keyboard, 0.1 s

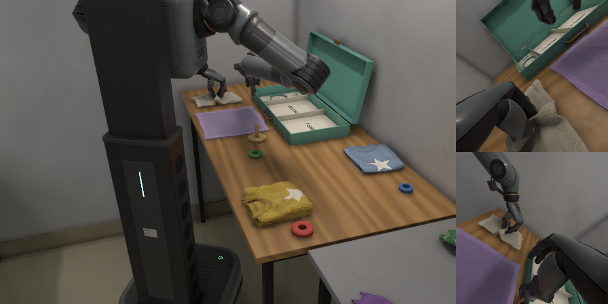R 64 599 1605, -1 98 18, -11 -18 98, 51, tips 17 13 123, 27 80 125, 6 81 124, -16 81 121. L -81 701 1783, 1 100 0, -98 1 -20, 4, tips 15 -32 124, 24 -52 125, 6 -53 126, -13 -48 121. Base. Camera 725, -3 48 88, 100 5 0

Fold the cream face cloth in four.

L> d1 r8 l1 x4
